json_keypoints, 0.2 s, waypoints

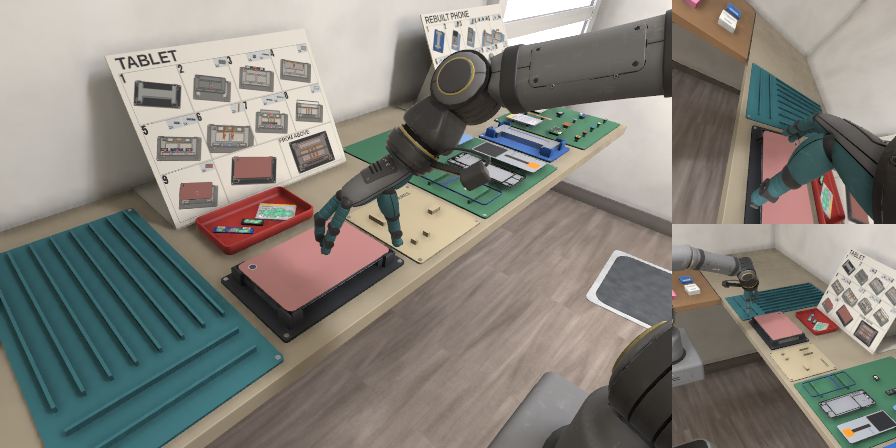R 406 17 976, 0 -1 -100, 58 82 -1, 80, tips 12 -7 104, 18 85 105, 4 85 105. Base. Camera 123 352 1303, 58 -59 -57, -69 -72 4
{"arm": {"points": [405.3, 18.1, 1096.1, 377.1, -24.2, 976.5, 434.6, 57.4, 975.7], "thumb": [12.5, -7.2, 104.3], "index": [18.0, 85.4, 105.3], "middle": [3.7, 85.2, 105.0]}, "base": [0.0, 0.0, 0.000]}

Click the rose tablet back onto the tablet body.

{"arm": {"points": [396.7, 20.0, 1094.7, 365.8, -19.2, 974.7, 427.7, 59.0, 974.7], "thumb": [12.6, -6.5, 104.3], "index": [17.9, 85.3, 105.3], "middle": [3.7, 85.4, 105.0]}}
